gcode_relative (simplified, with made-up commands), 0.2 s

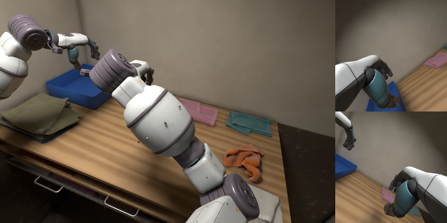R 688 50 313, 41 2 -91, 91 0 41, 50, tips 21 23 153, 30 93 155, 6 94 154. L 757 333 332, 42 -2 -91, -90 12 -42, 66, tips 21 -15 153, 30 -101 155, 6 -101 154. Base. Camera 118 -246 683, 77 25 -58, 36 -93 9

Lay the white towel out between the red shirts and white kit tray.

T1 G91 G1 X-2.0 Y-36.8 Z-15.2 A-0.3 B0.4 C-0.9 S48.1
T1 M100 (thumb) 0.1 -2.3 0.4
T1 M100 (index) 0.0 -1.8 -0.1
T1 M100 (middle) 0.0 -3.8 0.4
T2 G91 G1 X0.0 Y0.0 Z0.0 A0.0 B0.0 C0.0 S65.7
